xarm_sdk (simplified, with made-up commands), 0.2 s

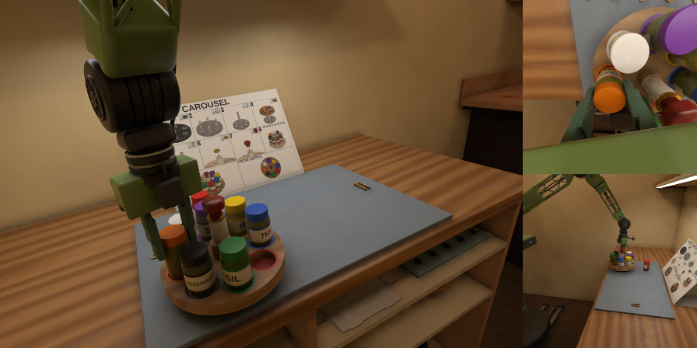R 910 247 106, 0 0 -100, 27 -96 -1, 43. Base. Camera 512 258 372, 84 -37 -39, -44 -89 -11
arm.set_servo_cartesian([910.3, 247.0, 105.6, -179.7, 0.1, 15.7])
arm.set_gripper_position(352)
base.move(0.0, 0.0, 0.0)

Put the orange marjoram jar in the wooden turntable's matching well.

arm.set_servo_cartesian([910.4, 246.9, 100.5, -179.7, 0.1, 15.9])
arm.set_gripper_position(304)
base.move(0.0, 0.2, 0.0)
